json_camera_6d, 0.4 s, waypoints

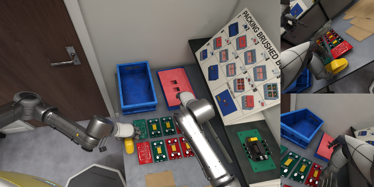R 197 69 853, 0 48 88, -8 -87 48, 74, tips 9 -10 133, 16 112 134, 6 47 81, -11 44 71. L -62 231 875, -1 49 87, -99 14 -8, 55, tips 13 -15 134, 25 -87 135, 6 -87 135, -11 -88 131. Base. Camera 1766, 0 -48 -88
{"right": {"position": [0.197, 0.069, 0.853], "rotation": [-0.996, 0.073, -0.043, -0.084, -0.873, 0.480], "gripper": 0.074, "thumb": [0.009, -0.010, 0.133], "index": [0.016, 0.112, 0.134], "middle": [0.006, 0.047, 0.081], "ring": [-0.011, 0.044, 0.071]}, "left": {"position": [-0.062, 0.231, 0.875], "rotation": [0.163, 0.863, -0.479, -0.987, 0.140, -0.084], "gripper": 0.055, "thumb": [0.013, -0.015, 0.134], "index": [0.025, -0.087, 0.135], "middle": [0.006, -0.087, 0.135], "ring": [-0.011, -0.088, 0.131]}, "base": [0.000, 0.000, 0.000]}

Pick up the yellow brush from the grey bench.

{"right": {"position": [0.197, 0.070, 0.853], "rotation": [-0.996, 0.072, -0.043, -0.084, -0.873, 0.480], "gripper": 0.074, "thumb": [0.009, -0.010, 0.133], "index": [0.016, 0.112, 0.134], "middle": [0.007, 0.047, 0.081], "ring": [-0.011, 0.044, 0.071]}, "left": {"position": [-0.062, 0.243, 0.899], "rotation": [0.189, 0.859, -0.477, -0.982, 0.163, -0.097], "gripper": 0.056, "thumb": [0.013, -0.015, 0.134], "index": [0.025, -0.087, 0.135], "middle": [0.006, -0.087, 0.135], "ring": [-0.011, -0.088, 0.131]}, "base": [0.000, 0.000, 0.000]}
